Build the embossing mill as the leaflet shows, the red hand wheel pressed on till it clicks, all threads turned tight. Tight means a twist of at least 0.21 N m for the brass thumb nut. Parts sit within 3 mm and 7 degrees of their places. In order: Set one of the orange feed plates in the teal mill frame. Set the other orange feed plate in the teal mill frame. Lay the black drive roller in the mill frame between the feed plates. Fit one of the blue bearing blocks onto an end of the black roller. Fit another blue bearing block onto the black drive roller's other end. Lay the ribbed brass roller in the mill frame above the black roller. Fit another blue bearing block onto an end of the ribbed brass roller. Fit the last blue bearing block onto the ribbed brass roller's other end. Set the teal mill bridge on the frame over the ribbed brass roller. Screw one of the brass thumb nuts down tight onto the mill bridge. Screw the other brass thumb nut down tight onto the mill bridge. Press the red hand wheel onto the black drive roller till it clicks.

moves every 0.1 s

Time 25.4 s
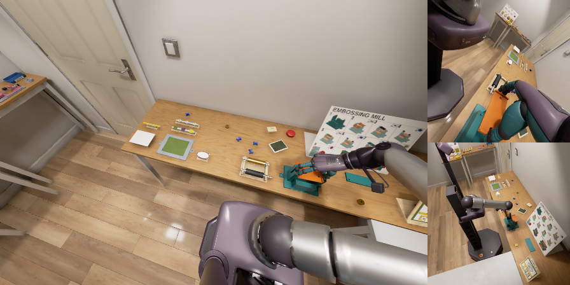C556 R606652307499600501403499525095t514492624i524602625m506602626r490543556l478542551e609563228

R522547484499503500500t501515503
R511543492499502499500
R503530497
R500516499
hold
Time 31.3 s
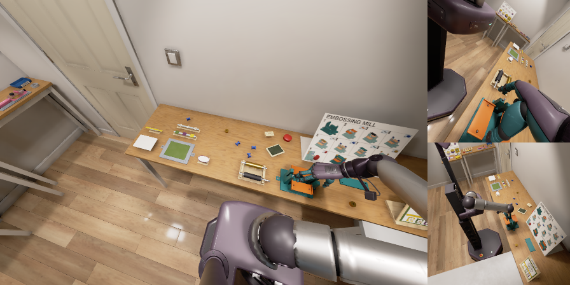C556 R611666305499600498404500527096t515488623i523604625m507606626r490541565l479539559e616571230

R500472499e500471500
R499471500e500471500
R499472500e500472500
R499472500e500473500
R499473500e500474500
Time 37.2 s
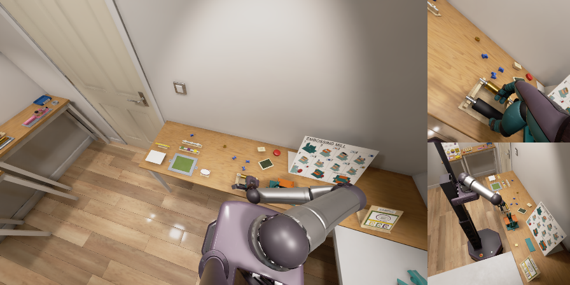C556 R553739323500600500528500596040t515520624i524574625m506575625r490541566l478539560e621641282

R500513500501501501500
R500521499
R500524499t500501500i500499500m500499500
R500521499500500500500t500512500i500488500m500488500
R500514499
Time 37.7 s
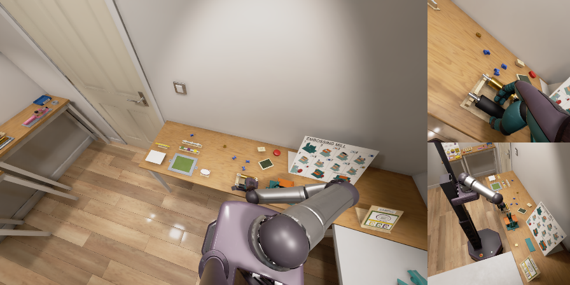C556 R554747324500600500529500596027t515526625i524568626m506568625r490541566l478539560e619643286

R500507499t500502500i500498500m500498500
Rt501509497i499497498m500498498r500500499l500500499
Rt503522493i498491497m500492496r500500497l501500497
R500501499t504530488i498485495m499486494
Rt503528490r500500497l501501497
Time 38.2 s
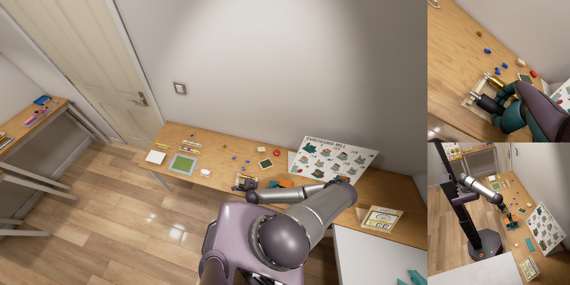C556 R554748324500600500529500596024t515529624i524567625m506568624r490541563l479539557e619644286

Rt503528490i498484496m499486495r500500497l501501497
hold
Ri498484495r500500497l500500498
R500499499
R500493499r500500497l500500498
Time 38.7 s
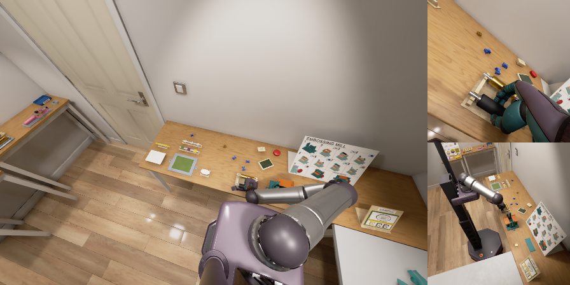C556 R554748324500600500529500596024t515528624i524566625m506567625r491541559l479540554e619644286

R500484499
R500469500e507480499
R501456499t504529489i498485495r499501498l500501499e510470497
R506445498e514457493
R514440497e516446488
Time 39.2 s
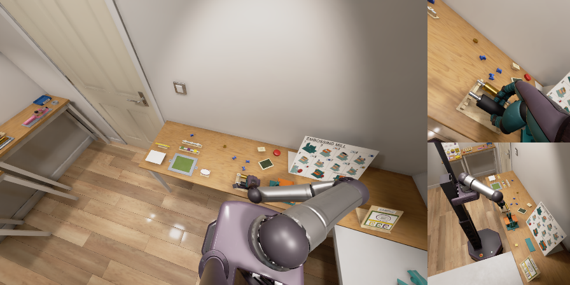C556 R555734323500600500529500596024t515528624i524566625m506567625r490541557l479541552e621636286

R526441496r500502499l500501499e518435478
R538447495
R550457493
R558468492e511431448
R563479491
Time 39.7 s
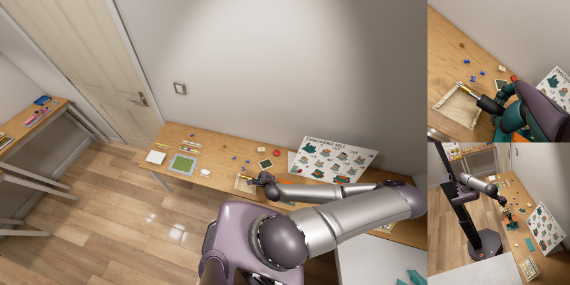C556 R569717322500600500529500596024t515528624i524566625m506567625r490543556l478542551e628609273

R566487490
R568492490
R569496490e497467452
R569498490e496476455
R568502490
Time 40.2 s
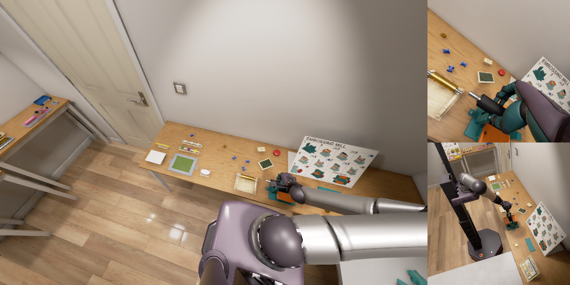C556 R598714319500600500529500596024t515528624i524566625m506567625r490543556l478542551e628592254

R563507491
R554514492
R536519495
R519520497
R507514499
